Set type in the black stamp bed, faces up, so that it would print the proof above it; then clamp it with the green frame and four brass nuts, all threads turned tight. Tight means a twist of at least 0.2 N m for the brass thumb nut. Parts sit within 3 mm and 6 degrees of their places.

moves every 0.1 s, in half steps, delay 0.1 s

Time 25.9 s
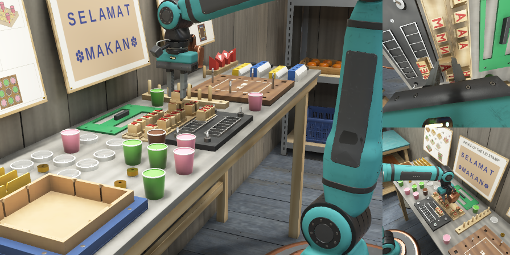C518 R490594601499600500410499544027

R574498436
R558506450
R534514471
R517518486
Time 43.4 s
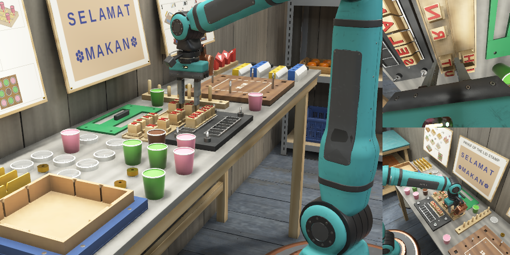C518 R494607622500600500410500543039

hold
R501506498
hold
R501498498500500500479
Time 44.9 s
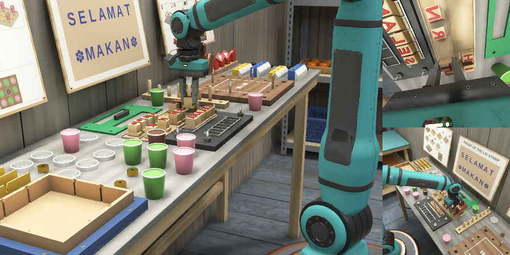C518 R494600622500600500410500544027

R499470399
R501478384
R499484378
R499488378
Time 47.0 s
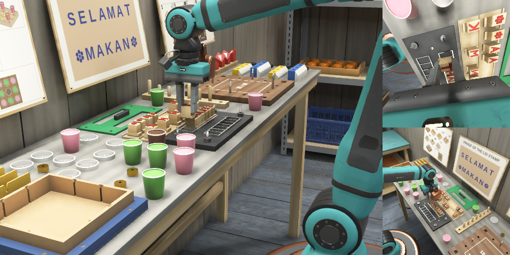C518 R493597576500600500410500543027

R503550499
R503544499
R501530498
R503518499500500500512
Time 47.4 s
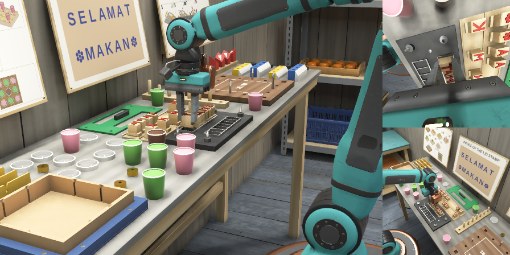C518 R493605576500600500410500543027

R501508498
hold
hold
hold
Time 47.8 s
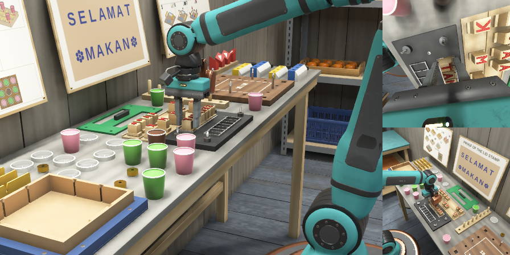C518 R493607576500600500410500543039

R502498501
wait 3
R501486498
R501474498
R503458499
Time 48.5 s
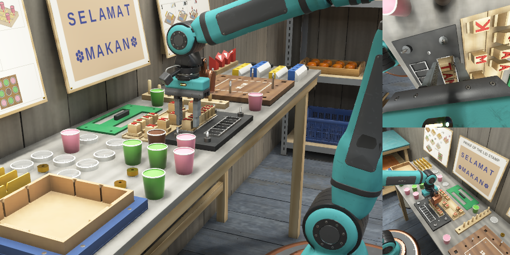C518 R493606576500600500410500543039

R497450501
R473456508
R442466514
R416484520
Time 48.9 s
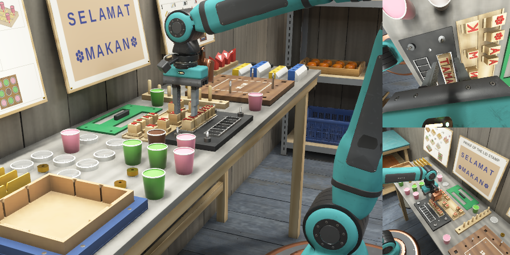C518 R489598577500600500410500543039

R402494523
R400504524
R400508524
R412512522
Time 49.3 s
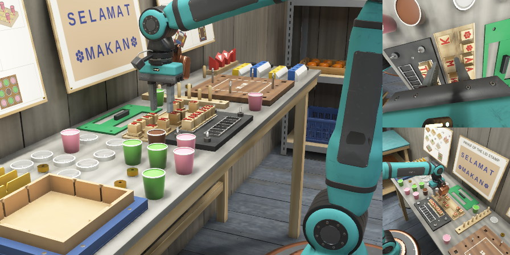C518 R471598581500600500410500543039

R427516516
R450516511
R468514508
R485508503
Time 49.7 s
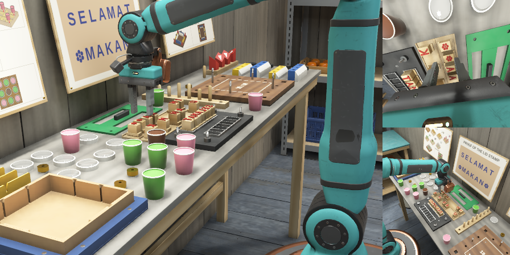C518 R461601584500600500410500543039

hold
hold
hold
R503518499
R503538499
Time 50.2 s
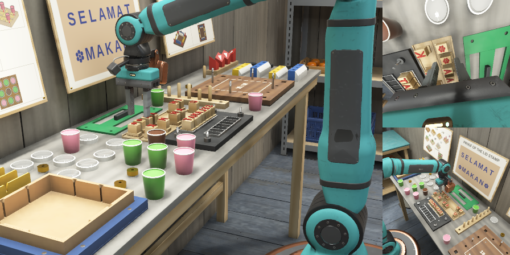C518 R460602584500600500410500543039

R502544501
R502534501
hold
R503506499
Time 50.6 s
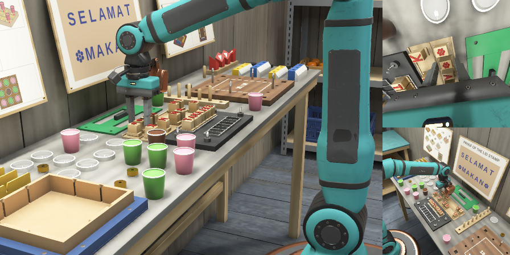C518 R460609584500600499410500543039

R501500498
R501498498502500501479
hold
hold
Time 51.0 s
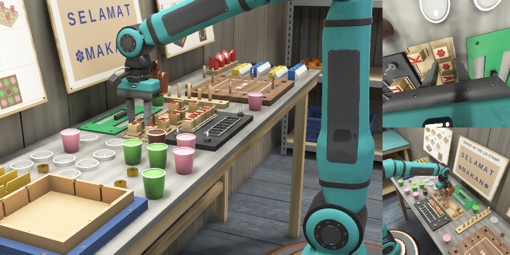C518 R460610584499600500410500543027

hold
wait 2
R503484499
R503468499
R503444499
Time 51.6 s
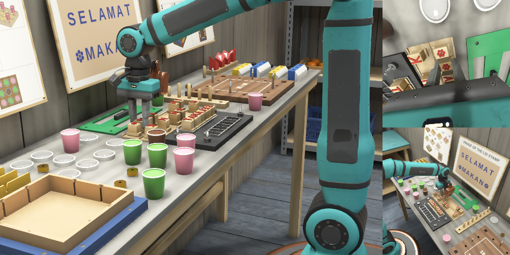C518 R460608584499600500410499543027

R506432501
R535438508
R569456516
R598472522
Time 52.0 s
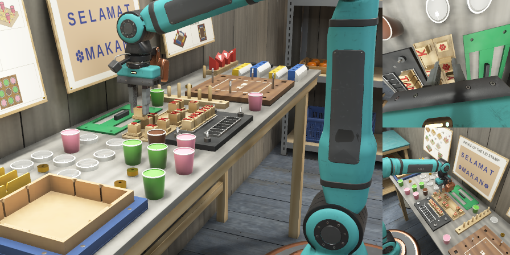C518 R463598585499600500410499543027

R612480526
R616486526
R618488527
R618490527
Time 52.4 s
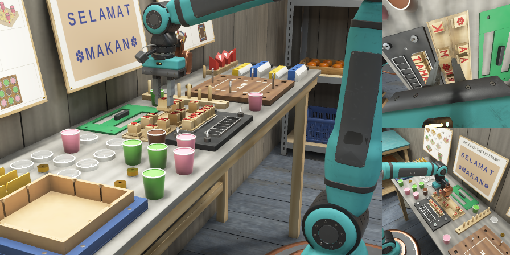C518 R482595589499600500410499543027

R618490527
R618494527
R618494527
R618496527
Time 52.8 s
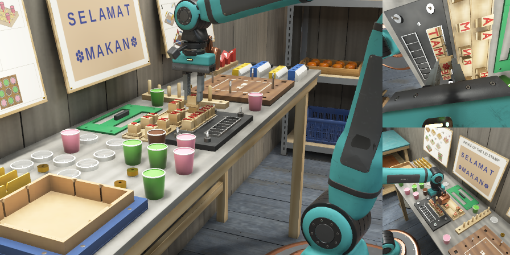C518 R502594594498600500410499543027

R613498526
R599502523
R578508516
R549514511
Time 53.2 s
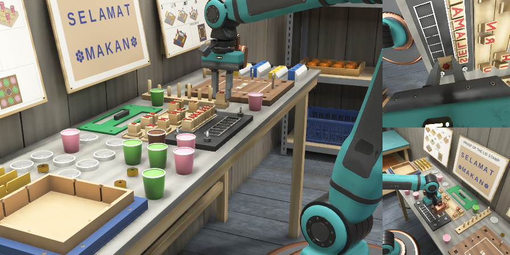C518 R521594598498600500410499544027

R525518505
R508514502
hold
hold
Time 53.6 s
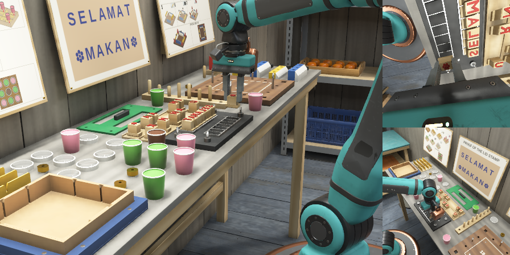C518 R525597599499600500410499543027

hold
R502520501
R503540502500498500500
R503550502
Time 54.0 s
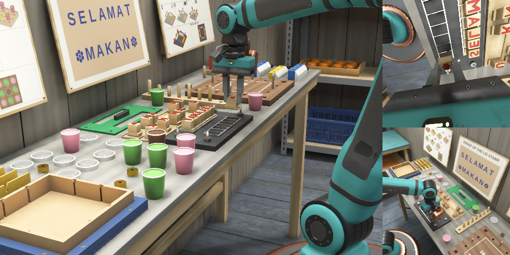C518 R525600600499600500410499543027

R502544501
R503530499
R501520498500500500512
hold
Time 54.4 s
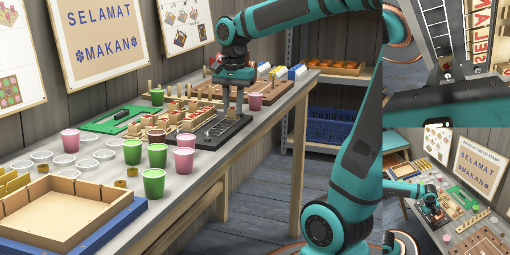C518 R525607600499600500410500543030

hold
hold
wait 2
R502488501
R503476499
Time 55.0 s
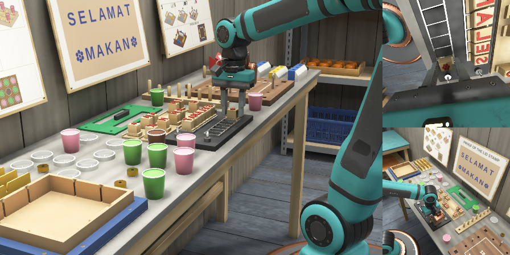C518 R525607600500600500410500543039

R503458499
R497450498
R466454490
R432466478
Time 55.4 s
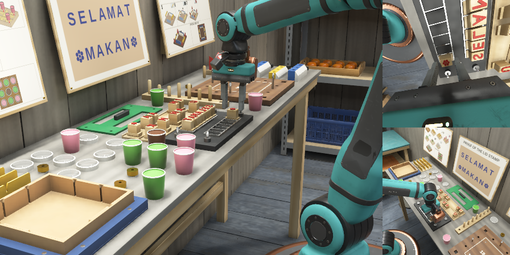C518 R525601600500600500410500543039

R403482469
R389492466
R383500463
R381504463
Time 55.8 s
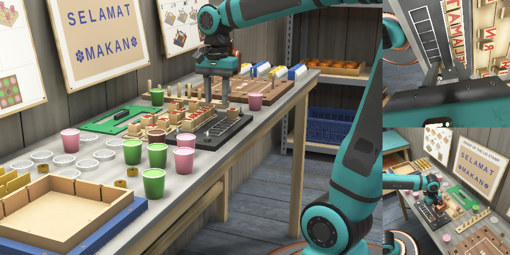C518 R508597595500600500410500543039

R382506462
R383510463
R395512467
R413514472
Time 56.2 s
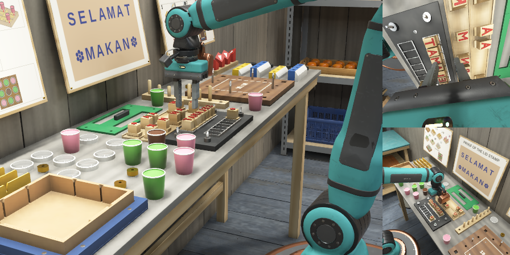C518 R488599589500600500410500543039

R438514479
R459514487
hold
R493504496
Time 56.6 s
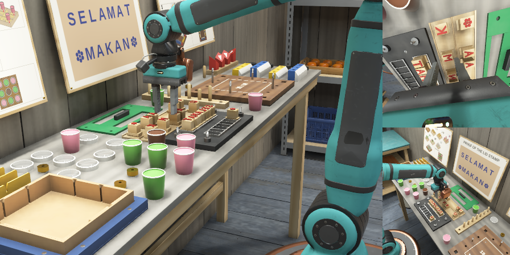C518 R477602585500600500410500543039

hold
hold
hold
R501518498500502500500
R501536498
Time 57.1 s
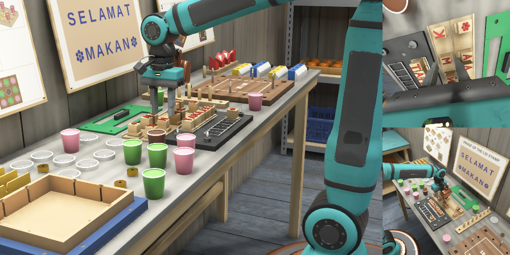C518 R476603585500600500410500543039

R501542498
R502534501
hold
hold
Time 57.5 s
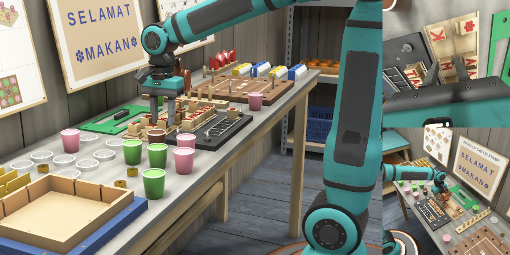C518 R476609585500600500410500543039

R501500498
R501498498500500500479
hold
hold
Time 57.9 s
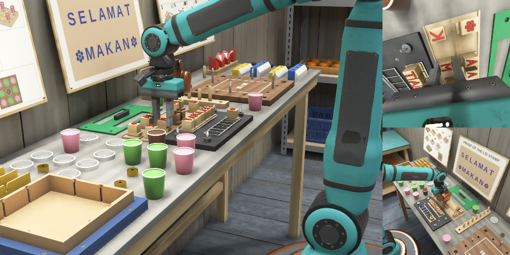C518 R476610585500600500410500543027

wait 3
R503486499
R503468499
R503444499
R506430501
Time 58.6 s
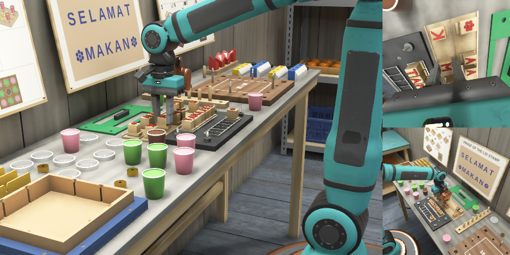C518 R476605585500600500410500543027

R536436506
R571452512
R600468517
R615478520
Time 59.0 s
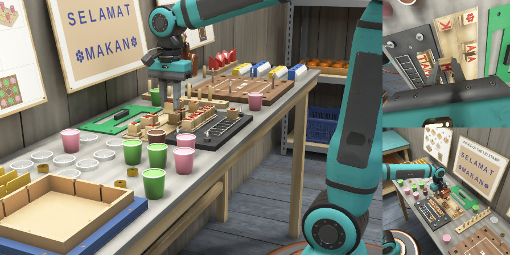C518 R486596587499600500410500543027

R620486523
R623488522
R623492522
R618494522
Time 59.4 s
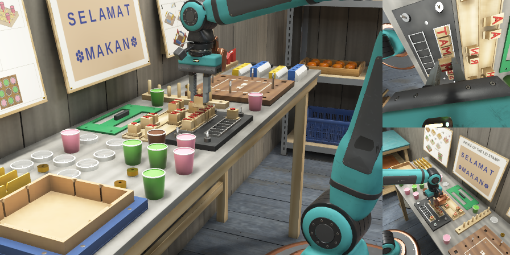C518 R507594591499600499410499543027

R604500519
R582508513
R550514509
R525518505
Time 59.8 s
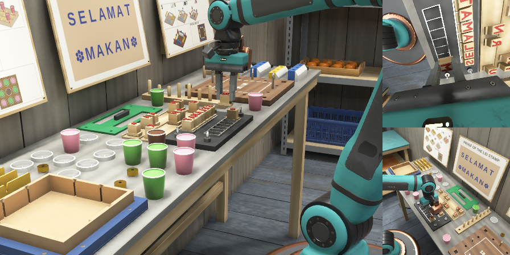C518 R522595594499600500410499544027

R508514502
hold
hold
hold
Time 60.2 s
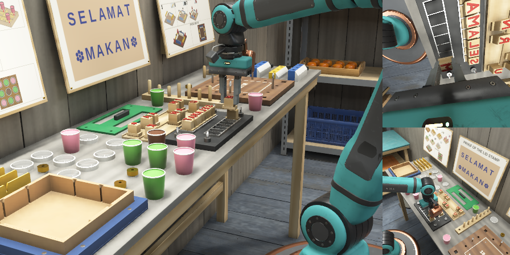C518 R523597594500600500410500543027

R501520498
R501542498
R501552498
R500544500
R502530501
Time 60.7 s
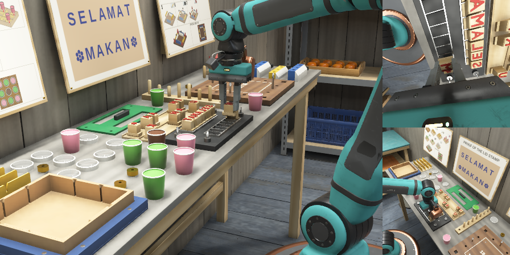C518 R523604594500600500410500543027

R503518499502500501512
R503508499
hold
hold
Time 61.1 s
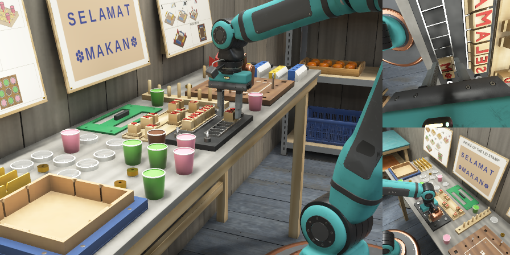C518 R523607594500600500410499543039

hold
hold
R501488498
R501476498
R501458498
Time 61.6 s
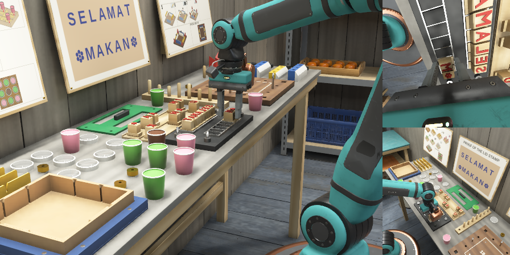C518 R523606594500600500410500543039

R496450500
R462454502
R424468506
R389482509
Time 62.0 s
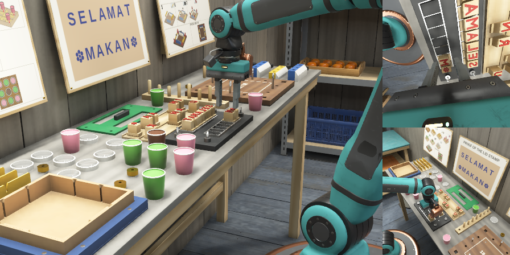C518 R517598595500600501410499544039

R375492511
R369498509
R369504509
R369508509
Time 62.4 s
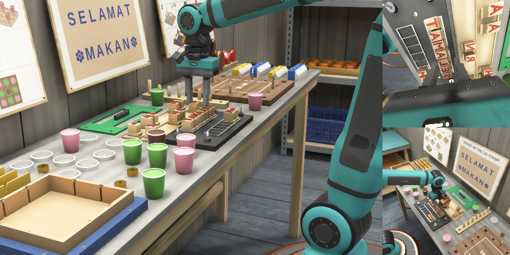C518 R495598597500600501410500543039

R372510509
R384512507
R403514506
R431514505499500502500
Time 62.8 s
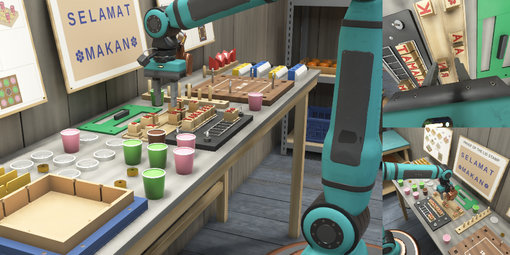C518 R474600598500600501410500543039

R455514503
R478508502
hold
hold
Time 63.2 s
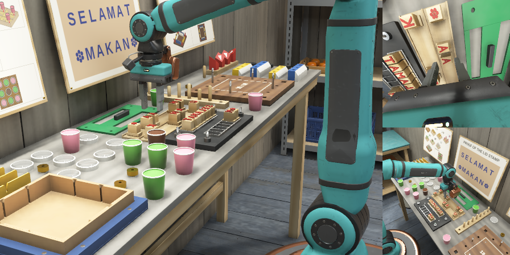C518 R468602598500600500410500543039

hold
R501518498
R501536498
R501544498
R500534500
